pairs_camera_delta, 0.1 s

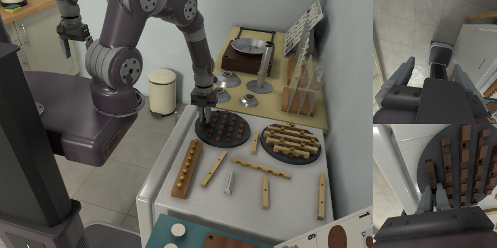R 74 -21 1106, 6 82 57, 96 12 -27, 14. L -410 -260 1075, -3 79 62, 96 19 -19, 94. Base. Camera 704, 3 -79 -62

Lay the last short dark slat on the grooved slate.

R: position x=-1 y=+4 z=+3 rotation rx=+0.2 ry=+0.1 rz=-0.1 grip=-13 | L: position x=+0 y=+0 z=+0 rotation rx=+0.0 ry=+0.0 rz=+0.0 | base forward=+0 left=+0 turn_left=+0.0
